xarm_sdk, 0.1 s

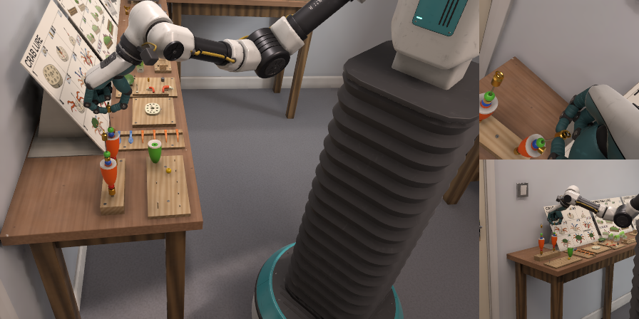R 562 -458 182, 0 1 -100, 88 -47 0, 0, tips 17 35 106, 19 55 108, 7 44 63, -10 41 57, -22 41 52. Base. Camera 949 247 691, -61 -49 -62, -68 72 10
arm.set_servo_cartesian([562.4, -457.6, 182.4, -179.9, -0.7, 61.9])
arm.set_gripper_position(1)
arm.move_thumb(17.4, 34.8, 106.0)
arm.move_index(19.1, 55.4, 108.0)
arm.move_middle(6.6, 44.5, 63.4)
arm.move_ring(-9.7, 41.0, 57.0)
arm.move_little(-21.7, 41.1, 51.7)
base.move(0.0, 0.0, 0.0)

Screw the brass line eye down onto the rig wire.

arm.set_servo_cartesian([562.0, -457.2, 182.5, -179.8, -0.2, 31.9])
arm.set_gripper_position(0)
arm.move_thumb(18.7, 41.6, 102.9)
arm.move_index(20.0, 49.2, 104.9)
arm.move_middle(6.6, 44.7, 62.6)
arm.move_ring(-9.8, 41.0, 56.9)
arm.move_little(-21.5, 41.6, 51.4)
base.move(0.2, 0.1, 0.0)
